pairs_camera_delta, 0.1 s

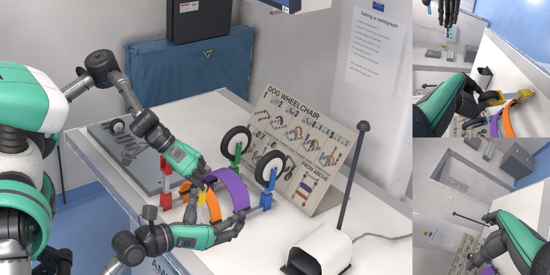R 24 147 1142, 43 -54 72, 88 43 -20, 96, tips 15 -12 123, 21 106 124, 4 106 125, -13 107 122, -28 104 102. L -26 122 1430, 42 53 73, -62 -43 66, 4, tips 11 -35 123, 15 -63 126, 6 -45 62, -10 -43 56, -22 -41 51. Base. Camera 1066, 5 -85 -52

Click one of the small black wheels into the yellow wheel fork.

R: position x=+2 y=+1 z=+1 rotation rx=+0.0 ry=-0.1 rz=+0.1 | L: position x=+1 y=+3 z=+2 rotation rx=+0.2 ry=-0.3 rz=+0.6 grip=-1 thumb thumb_x=+0 thumb_y=+1 thumb_z=+0 index index_x=+0 index_y=-1 index_z=+0 middle middle_x=+0 middle_y=+0 middle_z=+0 ring ring_x=+0 ring_y=+0 ring_z=+0 little little_x=+1 little_y=+1 little_z=+1 | base forward=+0 left=+0 turn_left=+0.0
